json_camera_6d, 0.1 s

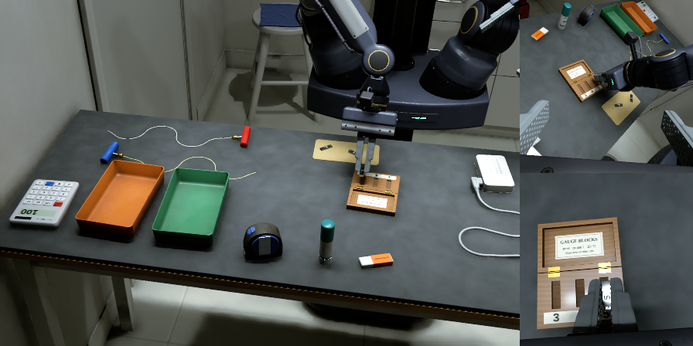R 220 -15 1428, -12 98 15, -97 -15 19, 8. L 480 -246 1313, -80 57 19, -47 -79 39, 110. Camera 914, 0 -79 -61
{"right": {"position": [0.220, -0.015, 1.428], "rotation": [-0.210, 0.120, -0.970, -0.970, -0.147, 0.192], "gripper": 0.008}, "left": {"position": [0.480, -0.246, 1.313], "rotation": [-0.378, -0.222, -0.899, -0.470, -0.790, 0.393], "gripper": 0.110}}

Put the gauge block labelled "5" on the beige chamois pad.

{"right": {"position": [0.219, -0.016, 1.427], "rotation": [-0.211, 0.119, -0.970, -0.970, -0.147, 0.192], "gripper": 0.000}, "left": {"position": [0.479, -0.246, 1.313], "rotation": [-0.378, -0.223, -0.898, -0.470, -0.790, 0.394], "gripper": 0.110}}
